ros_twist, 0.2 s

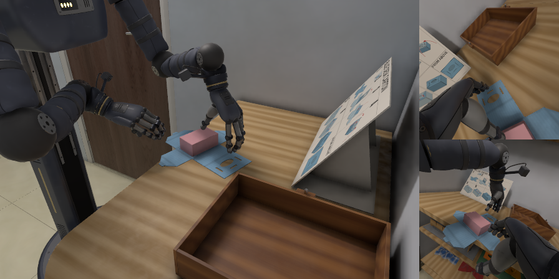R 270 34 69, 31 36 -88, 95 -3 32, 75, tips 15 2 125, 21 92 126, 4 92 125, -12 93 122, -27 94 107. L 481 53 79, -24 4 -97, -87 43 23, 96, tips 15 12 123, 21 -104 125, 4 -107 125, -12 -107 122, -28 -101 104. Base. Camera 698 -604 478, -30 81 -51, 94 34 0

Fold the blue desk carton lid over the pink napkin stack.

right_twist: {linear: {x: 0.000, y: 0.000, z: 0.000}, angular: {x: 0.00, y: 0.00, z: 0.00}}
right_gripper: {position: 0.075}
right_thumb: {thumb_x: 0.000, thumb_y: 0.000, thumb_z: 0.000}
right_index: {index_x: 0.000, index_y: 0.000, index_z: 0.000}
right_middle: {middle_x: 0.000, middle_y: 0.000, middle_z: 0.000}
right_ring: {ring_x: 0.000, ring_y: 0.000, ring_z: 0.000}
right_little: {little_x: 0.000, little_y: 0.000, little_z: 0.000}
left_twist: {linear: {x: 0.179, y: -0.091, z: -0.002}, angular: {x: 0.14, y: 0.55, z: 0.22}}
left_gripper: {position: 0.096}
left_thumb: {thumb_x: 0.000, thumb_y: 0.000, thumb_z: 0.000}
left_index: {index_x: 0.000, index_y: 0.000, index_z: 0.000}
left_middle: {middle_x: 0.000, middle_y: 0.000, middle_z: 0.000}
left_ring: {ring_x: 0.000, ring_y: 0.000, ring_z: 0.000}
left_little: {little_x: 0.000, little_y: 0.000, little_z: 0.000}
cmd_vel: {linear: {x: 0.000, y: 0.000}, angular: {z: 0.00}}
